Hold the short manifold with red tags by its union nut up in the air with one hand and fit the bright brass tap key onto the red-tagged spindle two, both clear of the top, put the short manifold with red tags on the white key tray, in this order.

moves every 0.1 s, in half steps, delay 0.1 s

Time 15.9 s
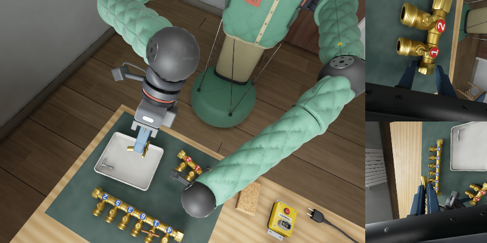C562 R486615295470584455514551585006e455610429 L535691299522585547561450562038e620605349

L505504504500500500463
hold
hold
hold
L504504503
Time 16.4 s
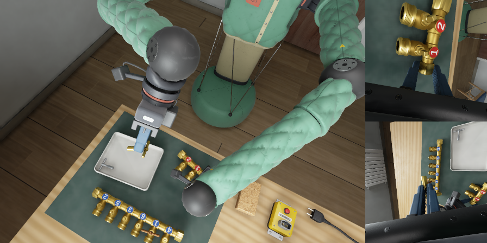C562 R487615295470584455514551585006e456610429 L536691299522586547561450562028e621607349

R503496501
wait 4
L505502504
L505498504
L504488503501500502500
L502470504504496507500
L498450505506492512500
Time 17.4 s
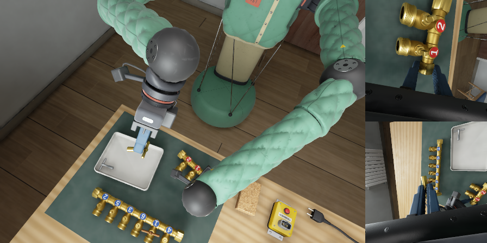C562 R486615294470584455514550585006e456610429 L536690299522585547561450562028e622606348

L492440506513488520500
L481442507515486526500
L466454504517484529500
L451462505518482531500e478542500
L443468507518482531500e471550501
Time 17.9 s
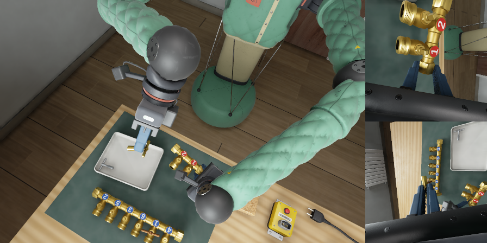C562 R487614295470584455514551585006e455610429 L529677301498581558563456564028e630605346

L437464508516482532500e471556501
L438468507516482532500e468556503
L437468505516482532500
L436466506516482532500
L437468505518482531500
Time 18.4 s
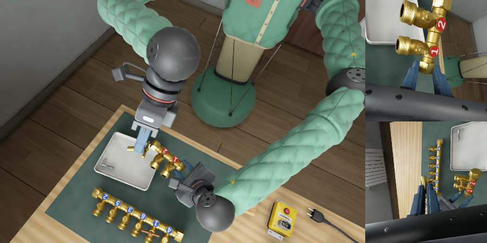C562 R487615294470584455514551585006e455610429 L512669301467567566563463569028e629611346

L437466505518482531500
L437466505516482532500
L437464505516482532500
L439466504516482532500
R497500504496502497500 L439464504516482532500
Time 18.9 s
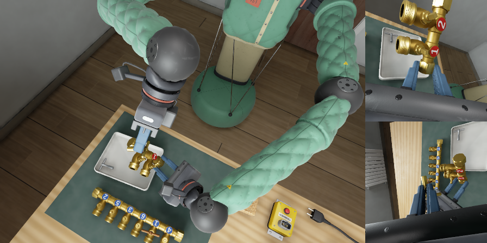C562 R486615295470584455514551585006e455610429 L495661302440544567561469573028e627621346

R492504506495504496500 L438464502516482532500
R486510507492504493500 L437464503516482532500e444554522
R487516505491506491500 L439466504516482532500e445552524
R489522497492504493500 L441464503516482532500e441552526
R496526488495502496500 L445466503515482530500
